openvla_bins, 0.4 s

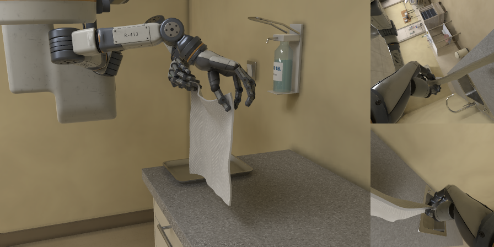R 110 -45 965, 20 98 -8, 98 -20 8, 16, tips 20 39 124, 21 56 124, 4 84 125, -12 85 122, -27 87 109. L 31 -110 1167, 65 50 -57, 72 -19 67, 13, tips 18 -40 124, 22 -56 124, 4 -80 126, -12 -80 122, -27 -82 109. Camera 532, -1 -97 -26

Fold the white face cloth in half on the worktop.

128 162 137 128 128 128 3 128 128 128 128 128 128 128 128 128 128 128 128 128 128 128 129 162 137 128 128 128 0 128 128 128 128 128 128 128 128 128 128 128 128 128 128 128
